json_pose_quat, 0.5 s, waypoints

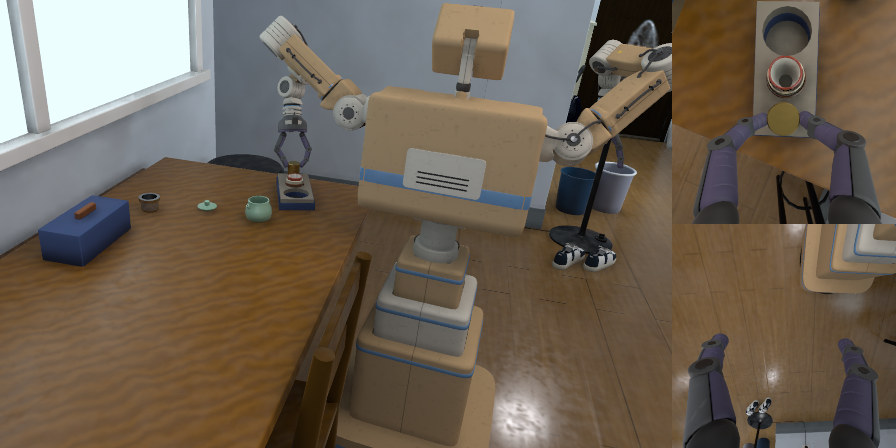R 336 -381 193, -10 0 -100, 0 100 0, 126, tips 0 -74 146, 0 74 147. L 158 496 80, -37 -22 -90, -50 87 -1, 32, tips 0 24 146, 0 -25 146. Base. Camera -1460 -138 698, 87 26 -43, 32 -95 7
{"right": {"position": [0.336, -0.381, 0.193], "rotation": [0.049, 0.000, -0.999, -0.001], "gripper": 0.126, "thumb": [0.000, -0.074, 0.146], "index": [0.000, 0.074, 0.147]}, "left": {"position": [0.158, 0.496, 0.080], "rotation": [0.213, 0.251, -0.942, 0.061], "gripper": 0.032, "thumb": [0.000, 0.024, 0.146], "index": [0.000, -0.025, 0.146]}, "base": [0.000, 0.000, 0.000]}

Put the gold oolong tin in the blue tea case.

{"left": {"position": [0.158, 0.496, 0.068], "rotation": [0.213, 0.252, -0.942, 0.060], "gripper": 0.018, "thumb": [0.000, 0.018, 0.144], "index": [0.000, -0.015, 0.143]}}
